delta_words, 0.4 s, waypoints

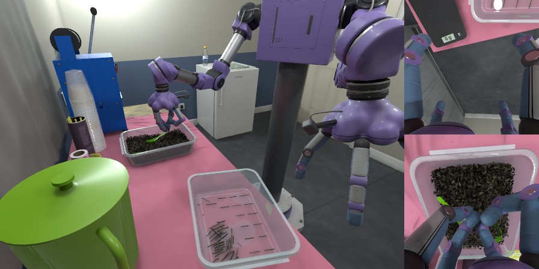R -175 424 882, 0 100 0, -42 0 -91, 0, tips 0 -9 178, 34 0 132, 0 9 178, 9 1 162. L 319 293 334, 14 98 -16, -80 20 57, 195, tips 0 110 179, 110 0 179, 0 -110 179, -110 0 179. Camera 1276, -1 46 89, 100 1 0

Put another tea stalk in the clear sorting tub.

R right 5 up 6 near 10 cw 1t500502498i500500500m500496498r499500501 L right 0
